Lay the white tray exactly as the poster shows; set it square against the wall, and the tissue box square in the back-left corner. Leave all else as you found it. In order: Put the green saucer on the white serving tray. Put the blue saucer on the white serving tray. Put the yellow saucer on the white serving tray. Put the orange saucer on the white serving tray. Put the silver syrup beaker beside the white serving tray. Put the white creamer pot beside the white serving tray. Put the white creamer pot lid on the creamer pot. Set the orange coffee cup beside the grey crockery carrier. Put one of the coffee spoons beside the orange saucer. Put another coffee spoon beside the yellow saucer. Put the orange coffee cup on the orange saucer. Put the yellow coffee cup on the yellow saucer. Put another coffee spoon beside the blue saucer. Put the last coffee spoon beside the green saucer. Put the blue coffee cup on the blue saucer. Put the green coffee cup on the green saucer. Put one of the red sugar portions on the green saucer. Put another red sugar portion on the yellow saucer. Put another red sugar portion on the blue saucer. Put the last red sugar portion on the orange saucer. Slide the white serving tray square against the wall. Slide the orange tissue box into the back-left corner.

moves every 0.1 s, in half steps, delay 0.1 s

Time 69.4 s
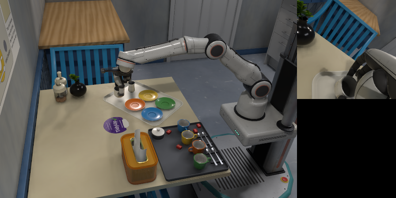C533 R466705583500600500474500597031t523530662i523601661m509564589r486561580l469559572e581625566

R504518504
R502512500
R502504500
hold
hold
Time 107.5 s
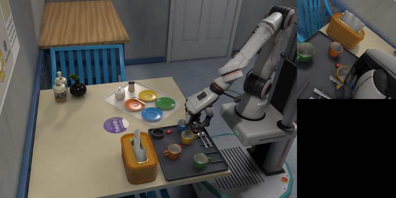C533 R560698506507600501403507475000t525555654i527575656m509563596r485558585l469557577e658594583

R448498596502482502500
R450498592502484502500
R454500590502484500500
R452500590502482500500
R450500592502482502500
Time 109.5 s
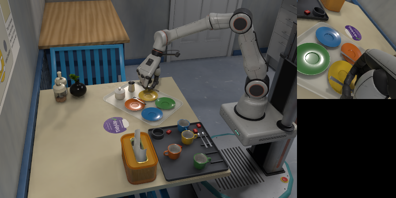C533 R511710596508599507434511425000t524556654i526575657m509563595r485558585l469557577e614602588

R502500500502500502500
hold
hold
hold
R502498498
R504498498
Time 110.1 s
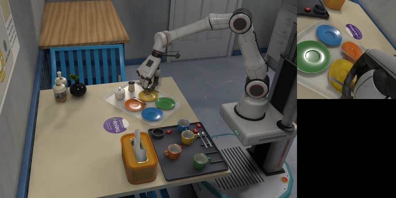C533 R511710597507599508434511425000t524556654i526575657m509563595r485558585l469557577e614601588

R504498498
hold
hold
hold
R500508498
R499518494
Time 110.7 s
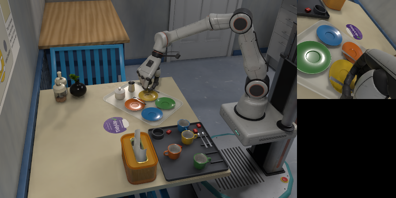C533 R511710596507599508434511425000t524556654i526575657m509563595r485558585l469557577e614601588

R500520496
R500514498
R502506500498500502500
hold
hold
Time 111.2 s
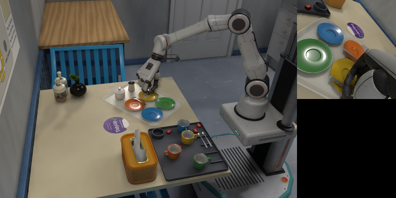C533 R511714595507599508434510425000t524555654i527574656m509563595r485558585l469557577e613602588

hold
Rt500502499i500499500
Rt500501500i500499500
Rt500499500i500501500
Rt500498500i500502500
Rt500497500i500503500
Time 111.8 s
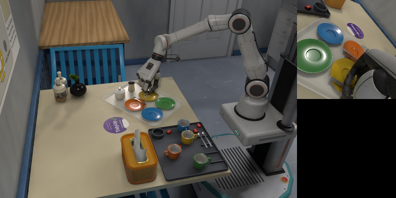C533 R511714595507600507434510425000t524555654i527575656m509563595r485558585l469557577e613602588

Rt500497500i499503500
Rt500493500i499508500m500500503r500500503l500500502
Rt500493501m499501505
Rt500494500i499505500m499502505l500499502
Rt500496500m500500503r500500503l500500502
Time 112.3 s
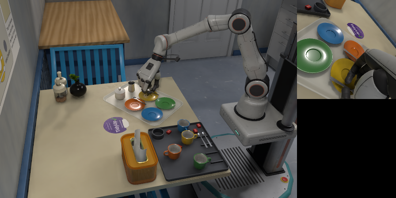C533 R511714595507600507434510425005t524547655i526584656m509563599r486558587l469557579e613602588

R502486500m500500503l501500502
R502462500t500500501r500500503l501500502
R500456500t500503500m500500503r500500503l501500502
Rt500504500l500500502
R502496500m500499502r500499502l500499502
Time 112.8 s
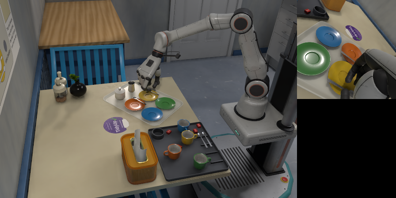C533 R511708595506600508434510425006t524546655i525585657m509563603r486558592l469557582e615601587

Rm500499502r500499502
Rl501499501
R501486494t500494500i499506500
R504464483t500488500i499512500
R510452461t499484502i498516502
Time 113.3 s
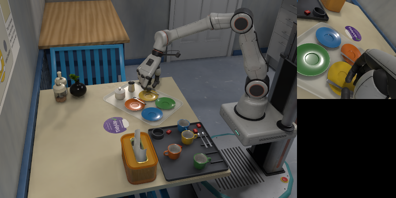C533 R511706594507600507434510425009t524545655i525589657m509562605r486557594l470556584e617600586

R517456432t496484511i497516512
R522466407498498500500t497487515i498509512
R523476397498498502500t496493512
R522484393t499499504i499503504
R522490393496500502500t500500501
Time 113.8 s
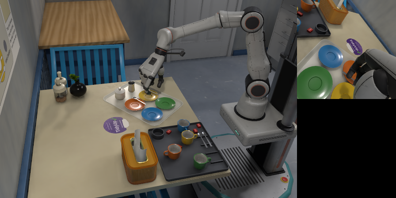C533 R515697573506600507435509425039t520524670i522607669m509562605r486557594l470556584e627596579

R524494393t501498501i500502502
R525496395496500502500t501499500
R522498393494498503500
R522498393
R522500393
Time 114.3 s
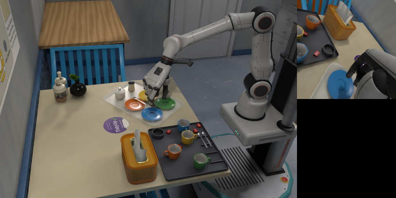C533 R520696546504600506435507424040t521524670i521610672m509562605r486557594l470556584e633595575

R523498395496500502500
R524498393494500503500
R523498395494500503500
R522498393
R522498393496498502500
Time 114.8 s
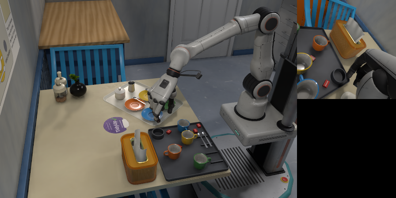C533 R527696514503600504435505424040t521524670i521609672m509562605r486557594l470556584e635594570

R523498395494498503500
R523498395494500503500
R523498395494500503500
R523498397
R519498413496500502500
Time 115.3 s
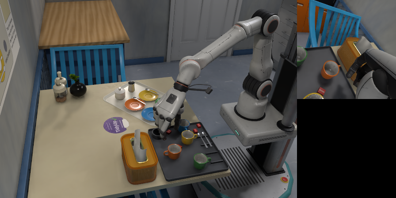C533 R532696488502600502435502424040t521524670i521609672m509562605r486557594l470556584e632595565

R513498434
R508498461
hold
hold
hold
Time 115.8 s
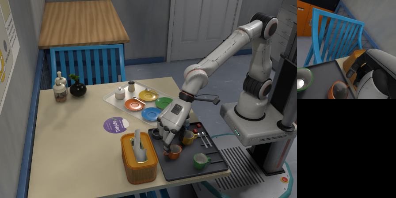C533 R535696472501600501436501424040t521524670i521609672m509562605r486557594l470556584e630597560

hold
hold
hold
R500498504
R499498506
hold
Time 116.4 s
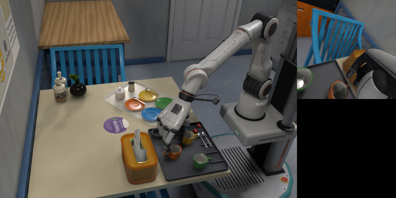C533 R535696473501600501436501424040t521524670i521609672m509562605r486557594l470556584e630596560

hold
hold
R504514500
R504532500498498502500
R504546502
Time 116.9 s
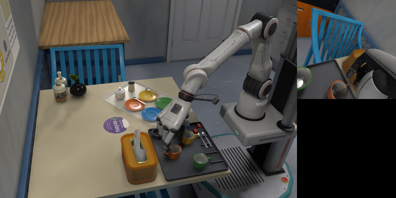C533 R535698473500600500436501423040t521524670i521609672m509562605r486557594l470556584e629597560

R502544504498500500500
R502534502
R500524502
R502512502
hold
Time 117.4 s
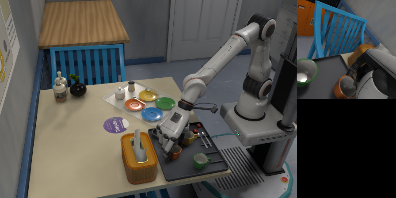C533 R535708473500600500436500423040t521524670i521609672m509562605r486557594l470556584e627598558

hold
R500496502
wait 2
Rt501503493i501495491
Rt501504491i500495491
Rt501504491i501496491
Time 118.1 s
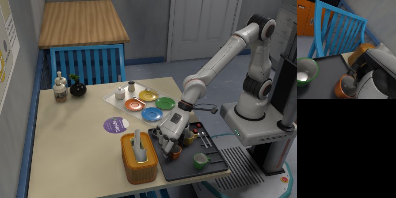C533 R535708473500600499436500423035t522527666i522605666m509562605r486557594l470556584e627598558

Rt501504491i501496492
Rt500503498i500498500
Rt500509500i501491500m500500497r500500497l501500498
Rt501517500i502483498m500499495r500500496l501501496
Rt502521497i503480494r500500496
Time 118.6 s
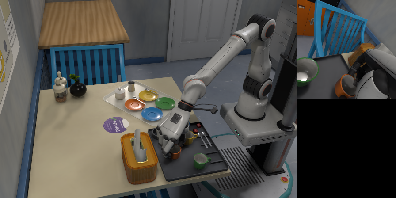C533 R535708473500600499436500423030t522531660i522602661m509562604r486557592l470556583e627598558

R499488506t502521494i503480492m500500495r500500496l501501496
R495472513500504500500t502521492m500500495r500500496l501501497
R485460532500510500500m500500496r500501496l500501497
R472464559500516500500m500500496r500501496l500501497
R461472583500522500500i503481492m500500496r500501496l500501497
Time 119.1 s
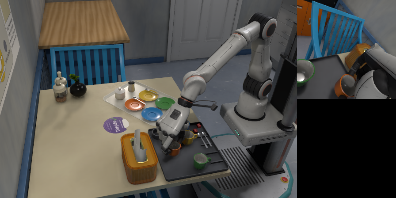C533 R533703477500600499432500427028t522532660i523601661m509561596r486558586l470558577e630596562

R454480592500526500500m500500496r500501496l500501497
R452486594502526500500t502520494m500501496r500501497l500501497
R454494594502526500500t502519494i503482493r499501497
R454496594502526502500
R454496596502528502500t502518495i503483494m500502499r499502499
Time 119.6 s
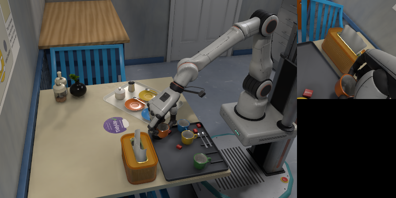C533 R521699501500600499417500445028t522532659i523601660m509562590r486559580l469559573e632595567

R454498596502528502500
R454498594502526500500t501517496i502484495r500502499
R454500594502526500500
R452500596504528502500t501517496
R452500594504526502500
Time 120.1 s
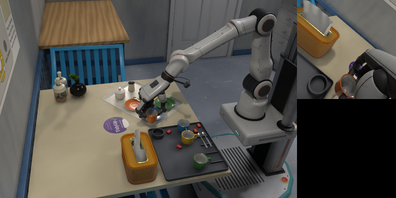C533 R508699526501600498406500467030t522532660i523601660m509564589r486561580l469559572e630595570

R452498596502526502500
R454500594502526502500
R454500594502528502500
R454502594502528500500
R456504591502526500500
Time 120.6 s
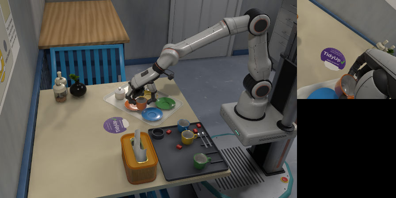C533 R495699551500600499400500492030t522532660i523601660m509564589r486561579l469559572e623597572

R464510572504520502500
R477516549504514502500
R488512523
R497506508502502502500
hold
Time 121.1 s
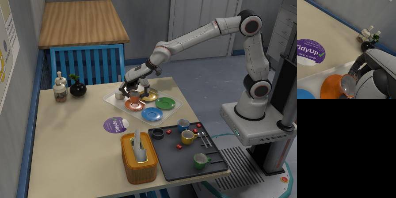C533 R488702565501600499400501505030t522532660i523601660m509564589r486561579l469559572e618599574

R502498500
hold
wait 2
R504498500
hold
hold
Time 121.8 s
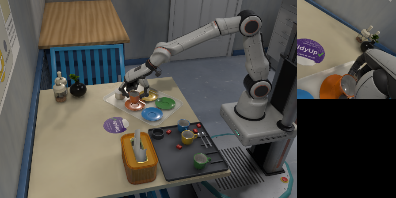C533 R489702565500600500400500505030t522532660i523601660m509564589r486561579l469559572e618599574

R502496500
hold
R502500500t503517495
R502512500
R502522500500502500500
R502522500
R502516500
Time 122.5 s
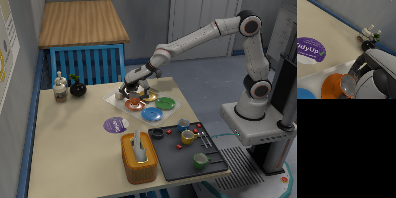C533 R489705565500600500400500506030t523531660i523601660m509564589r486561579l469559572e617599573

hold
R502500502
R502498502
hold
Rt501512497i502489497
Rt500504499i500496499
Rt500500501i500500501
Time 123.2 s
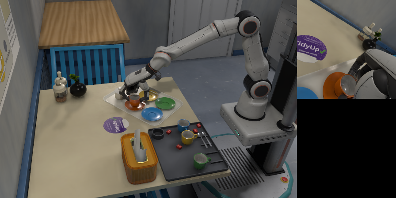C533 R489708565500600500400500506030t523531660i523601660m509564589r486561579l469559572e616599573

Rt497499503i500501503
Rt500498505i500501505
Rt500499504i499501505
Rt499496508i499503508m500499502r500499502l500499502
Rt499497506i499504506m500499508
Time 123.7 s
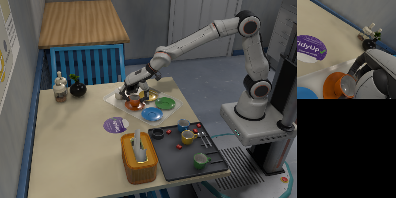C533 R489707565500600500400500506035t522528665i522604667m509564589r486561580l469559572e616599573

Ri500504503m500497511r500497508l501497507
Rt500499500m500498510r500498506l501499504
R502494500m500500507l502497505
R502468500m500501505r500500503l501498504
R506440497t500499500l501498504
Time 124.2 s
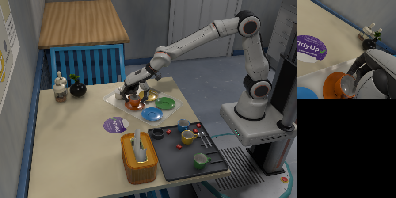C533 R489707565500600500400500506039t521525670i521609672m509562603r486558587l470555580e617599573

R520428482498506500500r500500503
R538436462498512500500r500500503l500501502
R558456439500518500500r500500503
R570474426502522500500l500501502
R576488419500524498500r500499502
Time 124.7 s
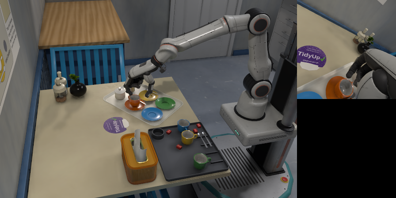C533 R498692555499600499401499516040t521524670i521609672m509562605r486558593l469555584e631595571

R577494417500524498500
R577500415500524498500
R575502417500524498500
R577502417498524496500
R577502417498524496500
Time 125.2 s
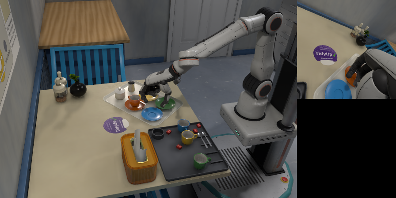C533 R516691536498600500407498537040t521524670i521609672m509562605r486557594l469555585e639594570

R577502415500524496500
R575504417500524496500
R577506417500524496500
R578508419498524496500
R577510417498524496500
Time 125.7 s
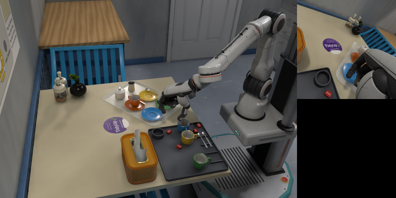C533 R538691511498600500419498559040t521524670i521609672m509562605r486557594l469555585e639594564

R568514426500522496500
R552520444500516496500
R533524466498510496500
R516516484
hold
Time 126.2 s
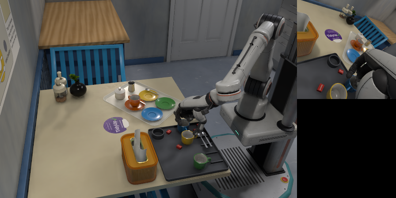C533 R552696496498600500430499571040t521524670i521609672m509562605r486557594l469555585e636596556

hold
hold
R500516502500500498500
R500534502
R498546504
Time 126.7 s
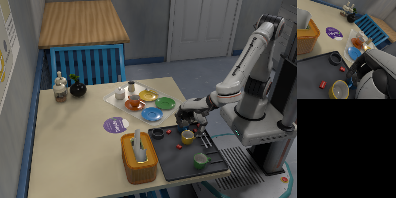C533 R552698496500600500430500571040t521524670i521609672m509562605r486557594l469555585e635597555

R500544504
R500536502500500498500
R500524502
R500510502500500500500
hold
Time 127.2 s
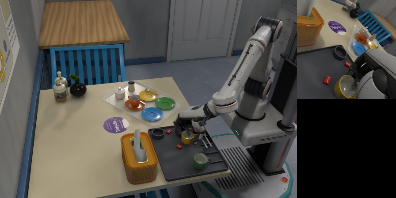C533 R552708496501600500430501571040t521524670i521609672m509562605r486557594l469555585e633598552

hold
hold
Rt500501498i500498495
Rt500505491i500496491
Ri501496491
Rt501503491i502496491
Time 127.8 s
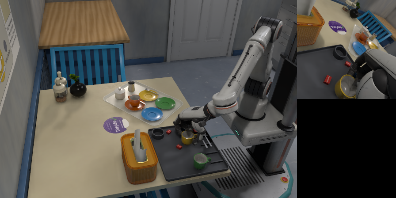C533 R552708496501600500429501571036t522527667i522606666m509562605r486557594l469555585e633598552

Rt502504492i501496494
Rt501507500i501493500m500500498r500501498l501500498
Rt500514501i501486500m500499495r500500496l501500496
Rt500519499i502482497r500500496
R500494502t501520496m500500495r500500496l501501496
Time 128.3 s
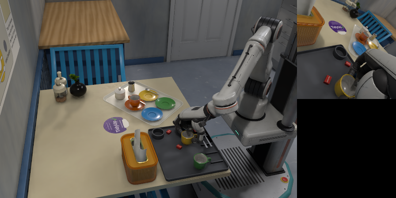C533 R552708496501600500429501571029t522531661i523601661m509561602r486557591l470556582e633598552

R500468504t502520493i503482492m500500495r500500496l501501496
R500438504500498500500m500500496r500500496
R499426510500494500500m500500496r500501496l500501497
R492430521500488500500m500500496r500501496l500501497
R481448542500472500500i503483494m500500496r499501496l500501497
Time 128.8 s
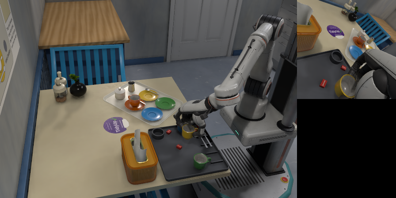C533 R551696497501600500427501568028t521531660i523601660m509562595r486557585l470557577e637595558

R469468564500458500500t503519494m500501496r499501497l500501497
R461484581500448502500
R459494585500442502500t502518495i502484494m500502498r500502498l500501498
R458500589500440502500
R459500587500442502500t501517495i502485495r500502499l500501499
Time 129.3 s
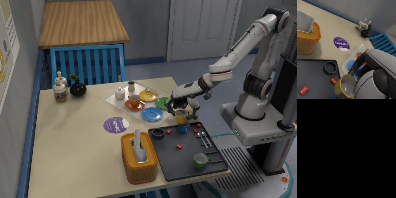C533 R542690515502600500405502530029t522531660i523601659m509563589r486559580l469559573e650593576

R466498574500452504500t502517495r499502499
R471498562498460504500
R474500553498464504500
R475498549500468502500
R477498549500470502500
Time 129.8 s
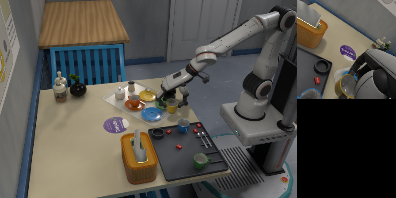C533 R534690531501600500400501492030t522531660i523601659m509564589r485561579l469560572e657593578

R479498545500472502500t502516496i502486496
R479500545500472502500
R479498545500472502500
R479498545500472502500i502486495
R479500545500470500500
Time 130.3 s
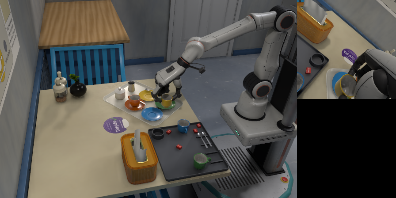C533 R528690544500600500407500462030t522531660i523601660m509564589r485561579l469560572e653593575

R479500545500470500500
R475498549500466500500
R472498557500460502500
R469500564500456500500
R464500572502452500500
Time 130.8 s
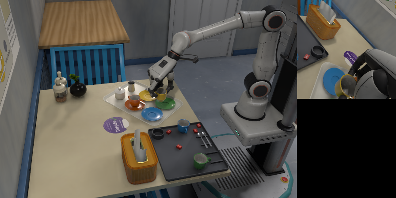C533 R521690558499600500425499434030t522531660i523601660m509564589r485561579l469560572e639594576

R459502581502446500500
R457508587500442498500
R459516587500440498500
R462530579502446498500
R469544566502456498500
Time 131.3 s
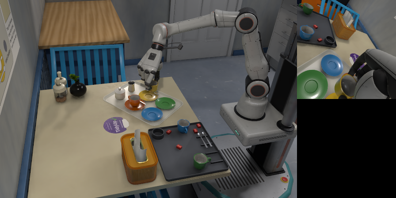C533 R509692580499600499468498405030t522531660i523601660m509564589r485561579l469560572e610603587

R481550542502470498500
R492546519502486500500
R498526504
R502508500502500500500
hold
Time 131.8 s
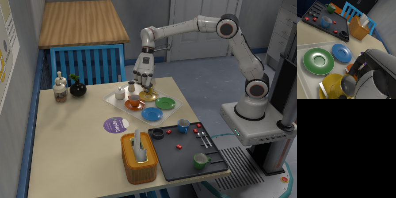C533 R506702588500600499486499401030t522531660i523601660m509564589r485561579l469560572e600610591

hold
R504508498502500500500
R506520497
R504522498502502500500
R502514500
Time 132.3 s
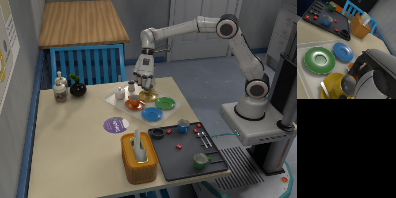C533 R506706587500600500485500401030t522531660i523601660m509564589r485561579l469560572e600610591

hold
R504500500
hold
hold
Rt501512497i502489497
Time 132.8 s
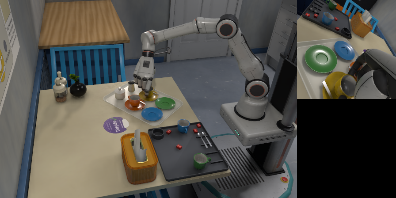C533 R506707587500600501485501401030t522531660i523601660m509564589r485561579l469560572e600610591

Rt500504499i500496499
Rt500499501i500500501
Rt497499503i499501503
Rt500498505i499501505
Rt501499505i499502506
Rt499496508i499504509m500499502r500499502l500499502
Rt500496506i500504506m500499508
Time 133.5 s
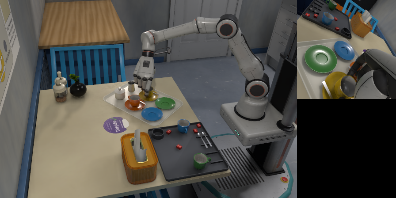C533 R506707587500600501485501401035t522527666i521605667m509564589r485561580l469560572e600610591

Ri500503503m500497510r500497508l501497507
Rt501498500i500502500m500499510r500498505l502496506
R502494500t500500499m500500508l501498507
R502476500r501498505l501499506
R502456500l500501504
